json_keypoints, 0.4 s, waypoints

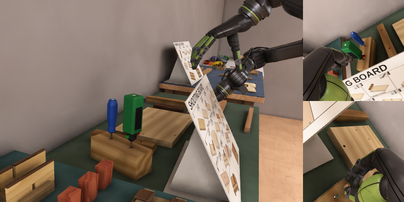R 499 110 60, 11 4 -99, 86 51 11, 7, tips 15 35 124, 24 58 126, 7 58 125, -10 40 66, -21 39 60. L 441 396 321, 1 0 -100, -98 -20 -1, 96, tips 15 12 123, 21 -106 124, 4 -106 125, -13 -107 122, -28 -104 102. Base. Camera 362 1138 408, 32 -91 -26, -94 -34 7
{"right": {"points": [486.2, 105.1, 179.3, 487.1, 103.5, 58.6, 510.5, 117.3, 61.7], "thumb": [15.3, 35.5, 124.4], "index": [24.0, 57.6, 125.8], "middle": [6.5, 58.2, 125.2], "ring": [-10.2, 40.0, 66.1], "little": [-21.0, 39.3, 59.8]}, "left": {"points": [439.5, 396.0, 440.5, 383.8, 384.1, 320.0, 497.4, 407.6, 321.0], "thumb": [15.1, 12.0, 123.1], "index": [21.1, -105.7, 124.2], "middle": [4.0, -106.2, 125.3], "ring": [-12.5, -106.9, 121.5], "little": [-28.1, -104.4, 102.2]}, "base": [0.0, 0.0, 0.000]}

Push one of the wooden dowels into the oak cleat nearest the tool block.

{"right": {"points": [485.0, 104.9, 170.2, 489.2, 105.3, 49.8, 506.3, 115.4, 52.1], "thumb": [15.0, 41.8, 124.3], "index": [24.0, 50.2, 125.8], "middle": [6.5, 50.7, 125.3], "ring": [-10.4, 40.0, 65.9], "little": [-21.3, 39.3, 59.7]}, "left": {"points": [439.1, 396.1, 440.5, 383.4, 384.2, 320.1, 497.0, 407.7, 321.0]}}
